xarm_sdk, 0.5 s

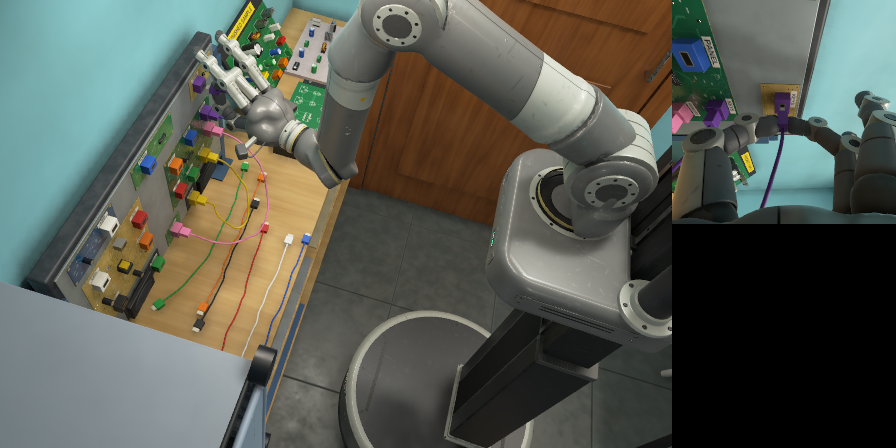R 734 -81 1180, 96 -26 5, -5 0 100, 5, tips 0 -17 157, 30 95 176, 0 11 160, -30 95 176. Base. Camera 342 651 1946, 8 -56 -83, -95 -31 11
arm.set_servo_cartesian([734.3, -80.9, 1179.6, 87.0, -0.5, 74.9])
arm.set_gripper_position(29)
arm.move_thumb(0.0, -17.0, 157.1)
arm.move_index(30.3, 95.2, 176.4)
arm.move_middle(0.0, 11.4, 159.5)
arm.move_ring(-30.3, 94.7, 176.2)
base.move(0.0, 0.0, 0.0)

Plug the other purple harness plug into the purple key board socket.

arm.set_servo_cartesian([740.1, -80.8, 1178.6, 87.5, -0.4, 71.9])
arm.set_gripper_position(0)
arm.move_thumb(0.0, 2.9, 144.0)
arm.move_index(30.3, 95.5, 176.3)
arm.move_middle(0.0, -20.6, 135.4)
arm.move_ring(-30.3, 94.6, 176.2)
base.move(0.1, 0.0, 0.0)
